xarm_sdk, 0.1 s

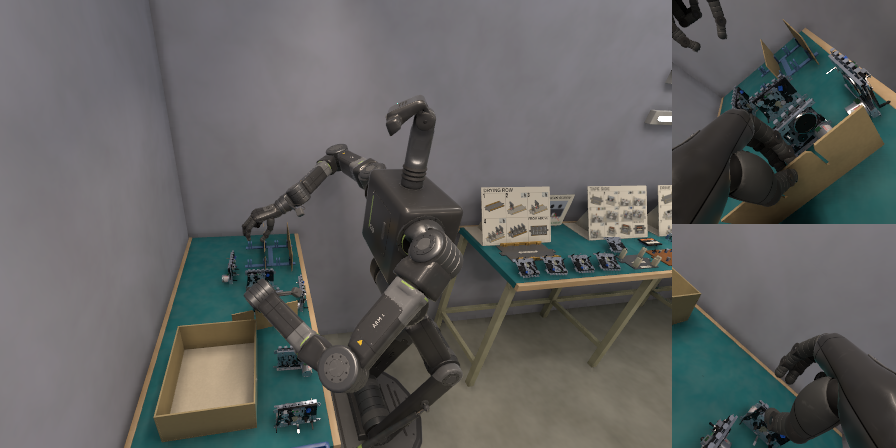R 423 -276 1012, 34 7 -94, 92 19 34, 36, tips 15 21 124, 23 72 125, 6 72 125, -10 40 66, -22 39 60. L 399 -54 875, 0 -15 -99, -3 99 -15, 0, tips 16 -39 123, 23 -51 125, 6 -49 126, -10 -40 59, -21 -39 54. Base. Camera 402 788 1686, -22 -84 -50, -98 21 8
right.set_servo_cartesian([423.0, -275.7, 1012.5, 160.0, 0.2, 101.8])
right.set_gripper_position(318)
right.move_thumb(15.1, 21.3, 124.1)
right.move_index(23.4, 72.0, 125.0)
right.move_middle(6.1, 72.4, 124.9)
right.move_ring(-9.7, 40.0, 66.0)
right.move_little(-21.7, 38.6, 59.9)
left.set_servo_cartesian([399.0, -53.5, 875.0, -171.1, -0.1, -178.1])
left.set_gripper_position(0)
left.move_thumb(15.8, -38.8, 123.3)
left.move_index(23.4, -51.1, 124.6)
left.move_middle(6.4, -49.0, 125.6)
left.move_ring(-9.6, -40.0, 58.9)
left.move_little(-21.1, -39.2, 53.5)
base.move(0.0, 0.0, 0.0)

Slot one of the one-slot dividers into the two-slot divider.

right.set_servo_cartesian([424.0, -310.7, 994.0, 161.2, 2.6, 99.2])
right.set_gripper_position(319)
right.move_thumb(15.0, 21.4, 124.1)
right.move_ring(-9.7, 40.0, 65.7)
right.move_little(-21.5, 38.6, 59.9)
left.set_servo_cartesian([399.1, -53.5, 913.1, -171.1, -0.1, -177.8])
left.move_thumb(20.9, -76.9, 100.1)
left.move_index(18.6, -32.2, 114.1)
left.move_middle(3.4, -27.1, 110.5)
left.move_ring(-9.7, -40.6, 57.7)
left.move_little(-20.7, -39.6, 52.3)
base.move(-0.2, 0.1, 0.0)
